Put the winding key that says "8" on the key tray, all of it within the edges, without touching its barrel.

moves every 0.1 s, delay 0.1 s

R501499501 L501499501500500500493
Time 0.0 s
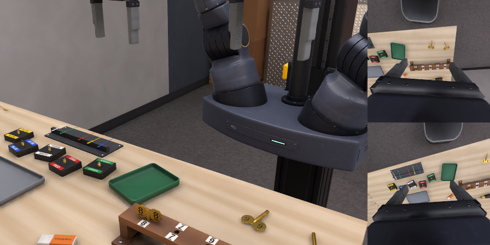C523 R464532445500600500573500431110e498467516 L534528389500600500573500431110e607464417

L497504500497499501500
L491512498493498503487
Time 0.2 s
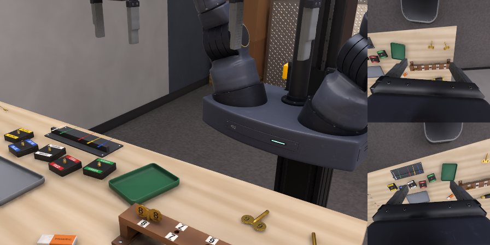C523 R464532446500600500573500431110e498467516 L533528389500600500573500432109e607464417

L485521496489497505500
L480527495486496506493
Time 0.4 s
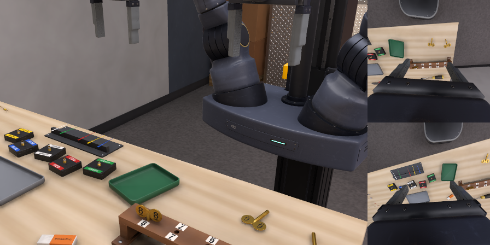C523 R464532446500600500573500431110e498467516 L531531388497600494574498433097e606464418

L477531494484495507500
L475532493484495508493
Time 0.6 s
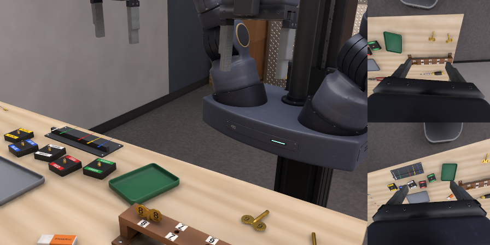C523 R464532446500600500573500431110e498467516 L526538387494598483576494436090e605464418

L475532492483495509500
L476532493483495509494
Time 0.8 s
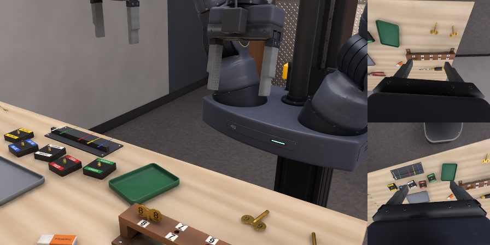C523 R464532446500600500573500431110e498467516 L521545385489595471579491440083e601464418

L476532494484495509500
L475533494484494510493
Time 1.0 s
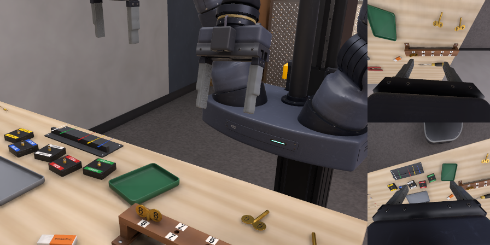C523 R464532446500600500573500431110e498467516 L516551384485590459582489444077e596464419

L474534493484495510500
L474533494485496511500
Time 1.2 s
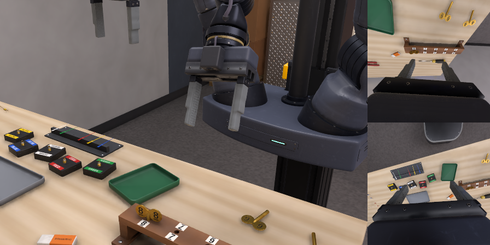C523 R464532446500600500573500431110e498467516 L510559382481584449585488449070e588465420

L475532494485496512500
L475533493485497513500
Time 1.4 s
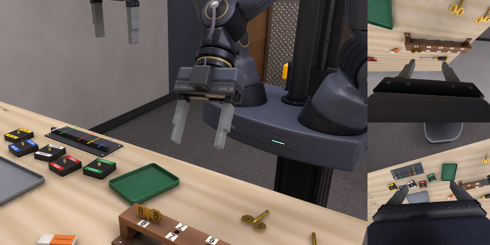C523 R464532446500600500573500431110e498467516 L504566381476576440587490452070e578467424

L475532493486498513500
L476531493487499513500
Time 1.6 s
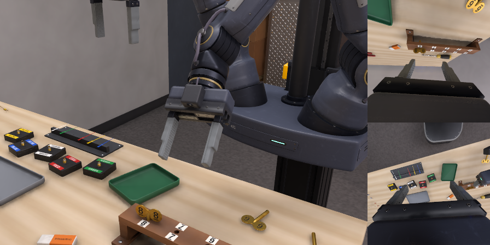C523 R464532446500600500573500431110e498467516 L499573379471567431589493455070e566471429

L479526495489500511500
L483521496491500509500
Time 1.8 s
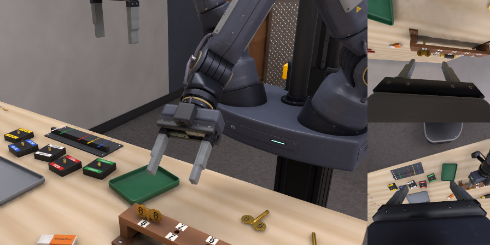C523 R463532446500600500573500431110e498467516 L494580378466558426590496456070e555477434

L490513497494500507500
L497504499
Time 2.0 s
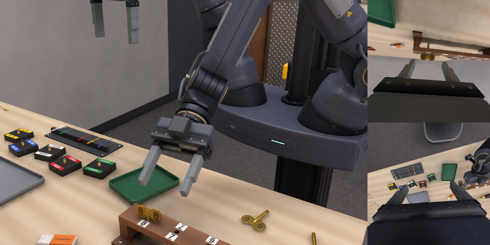C523 R463532446500600500573500431110e498467516 L491584378463552423590499457070e548483436

hold
hold
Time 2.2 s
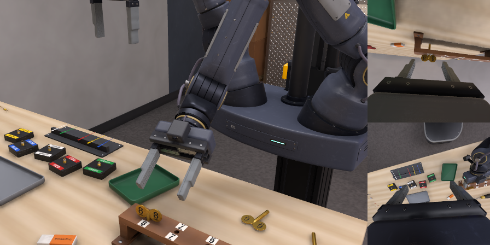C523 R464532446500600500573500431110e498467516 L490584377462550422590500457070e546485436

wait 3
L502499499
hold
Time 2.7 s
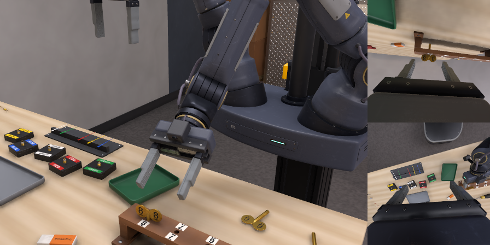C523 R464532446500600500573500431110e498467516 L490584377462550422590500456070e546485436

L502499499
hold
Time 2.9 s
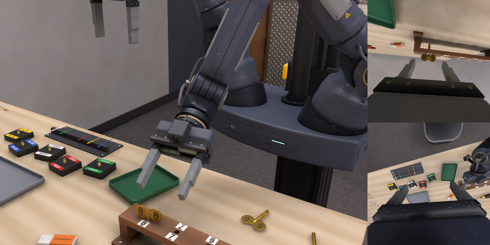C523 R464532446500600500573500431110e498467516 L490584377462550422590500456070e546485436

hold
L497503492
L493508484499500500500
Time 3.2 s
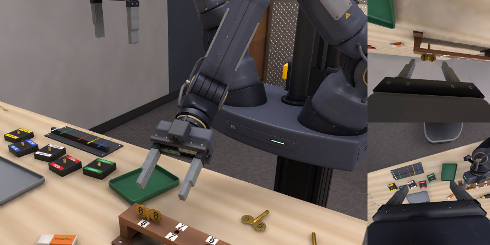C523 R464532446500600500573500431110e498467516 L490584377462550422590500456070e546485436

L492509483
L493508486
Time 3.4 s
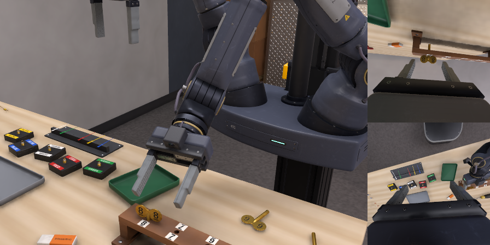C523 R464532446500600500573500431110e498467516 L488587373462550422590500457070e544487434

L495506488
L497505490
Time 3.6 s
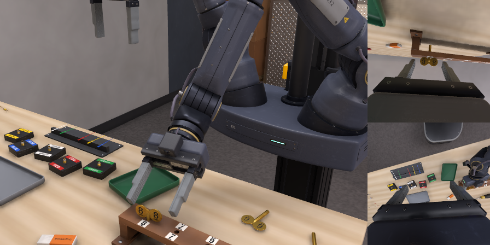C523 R463532446500600500573500431110e498467516 L487588370462550422590500456070e542489432

L499502494
hold
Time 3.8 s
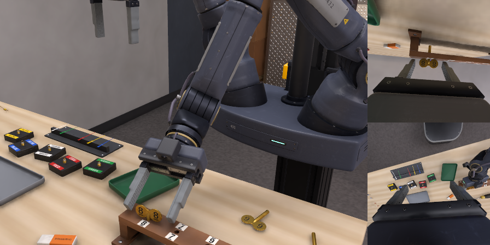C523 R464532446500600500573500431110e498467516 L486589368462550422590500457070e541491431

hold
L501500501500500500460
L501500500500500500460
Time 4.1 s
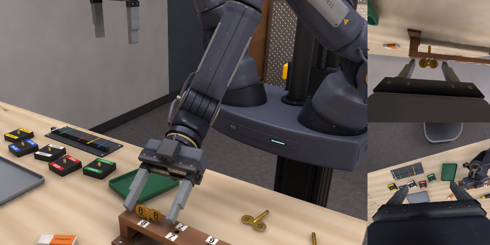C523 R464532446500600500573500431110e498467516 L486589368462550422590500456070e541491431

L501499500500500500460
L501499500
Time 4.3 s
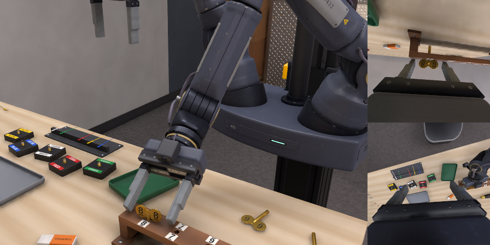C523 R464532446500600500573500431110e498467516 L486589368462550422590500456070e541491431

L501499501500500500460
L501499501500500500460
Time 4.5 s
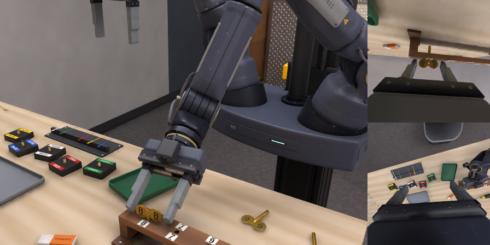C523 R464532446500600500573500431110e498467516 L486589368462550422590500457053e541491431

L501499500500500500490
L501499500500500500490
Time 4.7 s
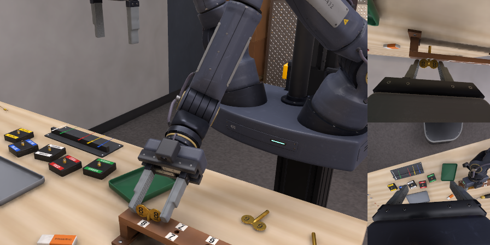C523 R464532446500600500573500431110e498467516 L486589368463550422590499456049e541491431

L501499500500500500490
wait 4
L501494500
L501487500
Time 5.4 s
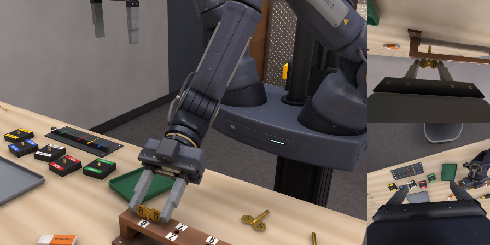C523 R464532446500600500573500431110e498467516 L486589368463550422590499456049e541491431

L502479500
L502474500
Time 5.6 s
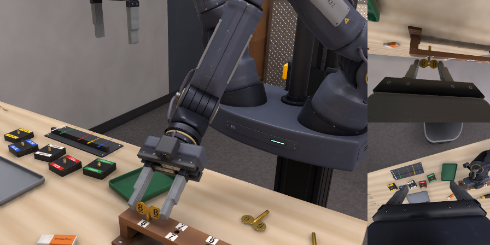C523 R463532446500600500573500431110e498467516 L486587368463550422590499456049e543490431

L501473500
L501474501501500500500
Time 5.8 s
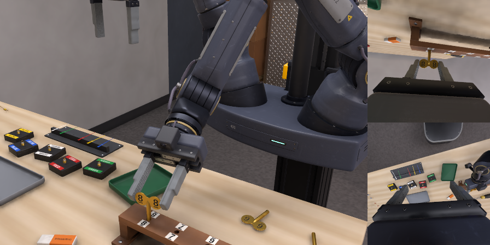C523 R464532446500600500573500431110e498467516 L486582368462550422590499456049e546486431

L500482506504501497500
L498488511508502494500
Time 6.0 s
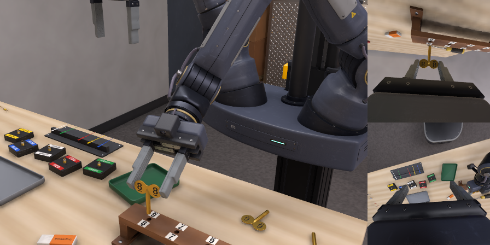C523 R464532446500600500573500431110e498467516 L486576368463550422590500456049e549483431

L497496515512503491500
L496501518514504490500
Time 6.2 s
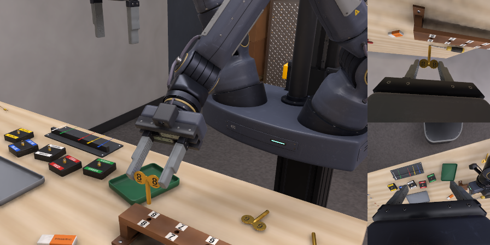C523 R464532446500600500573500431110e498467516 L485574370464556425589498455049e553480431

L496503520515505489500
L496503519515505489500
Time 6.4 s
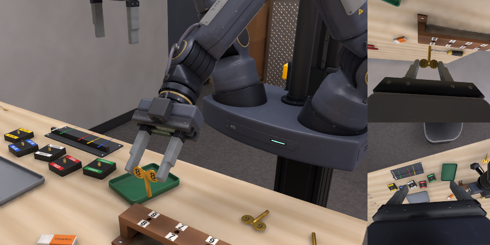C523 R464532446500600500573500431110e498467516 L484574374466566432588496452049e555478428

L496503519515505489500
L497503519515505489500
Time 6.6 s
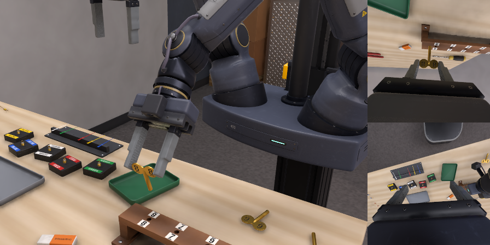C523 R464532446500600500573500431110e498467516 L483575378470575441586494449049e558478423

L497504520515505489500
L497505520515505489500
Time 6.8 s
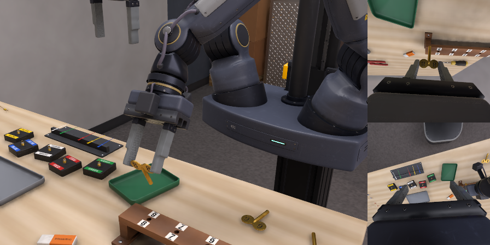C523 R464532446500600500573500431110e498467516 L482576382474583451583493445049e559479418

L496507520515505489500
L496508519515504489500
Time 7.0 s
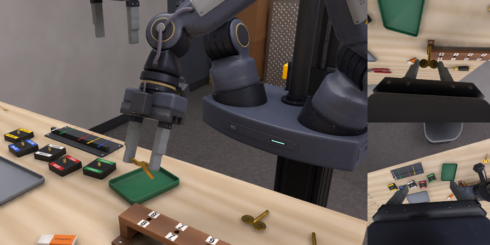C523 R464532446500600500573500431110e498467516 L481577386480590461581493442049e559481413

L497510519514504489500
L497512520514505489500
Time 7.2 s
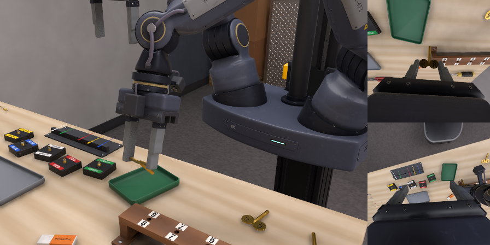C523 R464532446500600500573500431110e498467516 L480578390487595472578493438049e557485410

L497515520515505489500
L497518519515504489500
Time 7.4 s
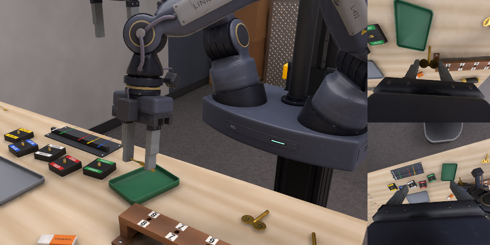C523 R464532446500600500573500431110e498467516 L479581394494598482576493435049e554489407

L497519519515504489500
L497520519515505490500
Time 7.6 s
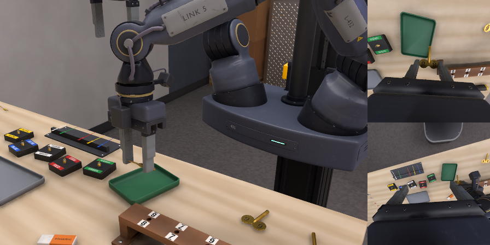C523 R464532446500600500573500431110e498467516 L478585399502600493573494432049e550495405

L497520519514504490500
L497520518513504490500
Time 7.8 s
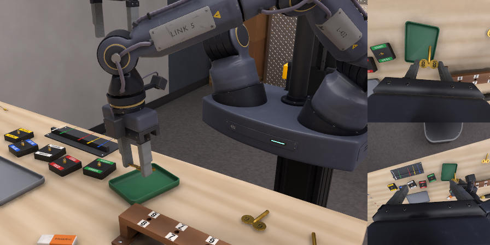C523 R464532446500600500573500431110e498467516 L477589402509599504570496429049e545502404

L497515515511503492500
L499511511508503494500
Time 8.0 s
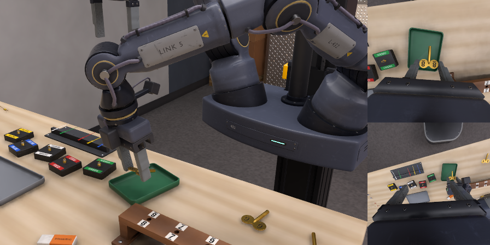C523 R464532446500600500573500431110e498467516 L477593406517598513568498427049e541510404

L500505506504501497500
hold
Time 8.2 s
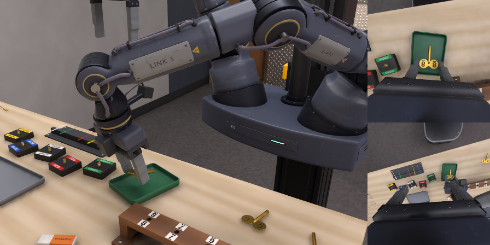C523 R463532446500600500573500431110e498467516 L476596409522596519566500425049e538516404

L501499500500500500500
hold
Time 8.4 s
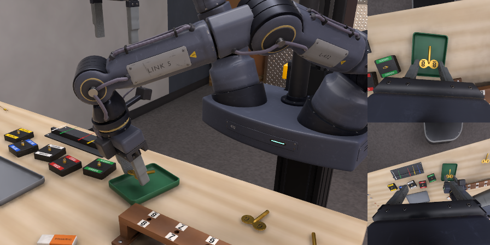C523 R464532446500600500573500431110e498467516 L476597409523595520566500425049e537517404

hold
L502507501
L502514502500501500500
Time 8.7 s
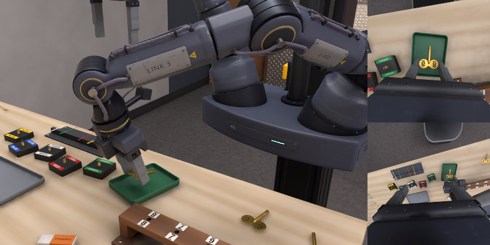C523 R464532446500600500573500431110e498467516 L476597409523595520566500425049e537517405

L502515502
L501511501
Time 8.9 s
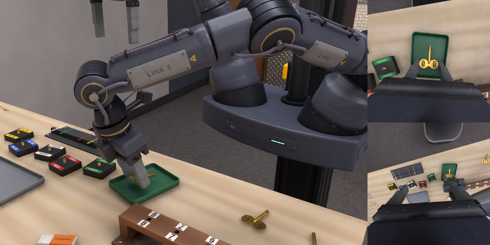C523 R464532446500600500573500431110e498467516 L476600410524595520566500424049e536518405

L501505500500500501500
hold
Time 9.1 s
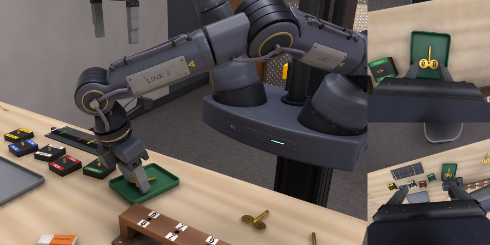C523 R463532446500600500573500431110e498467516 L476602410524595520565500424049e536520405

hold
L502499500500500500511
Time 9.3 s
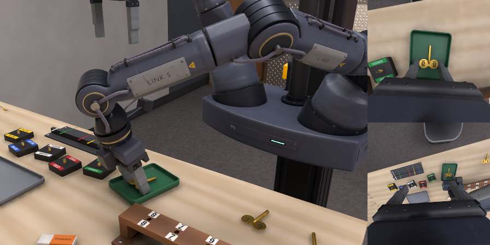C523 R464532446500600500573500431110e498467516 L476603410523595520565500424049e536520404

hold
hold
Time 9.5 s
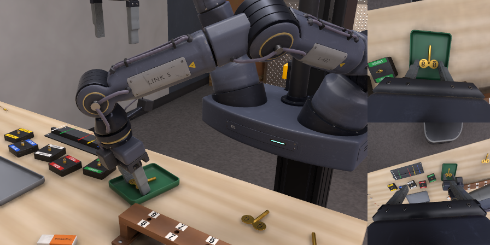C523 R464532446500600500573500431110e498467516 L476603410523595520565500424049e536520404

hold
L501497500
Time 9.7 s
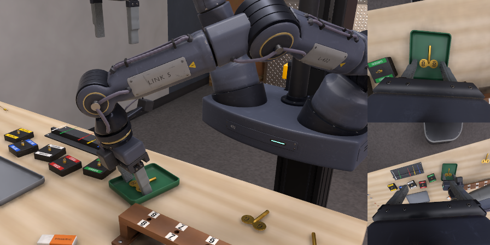C523 R464532446500600500573500431110e498467516 L476603410523595520565500424060e536519404

L501488500
L501477501500500500540
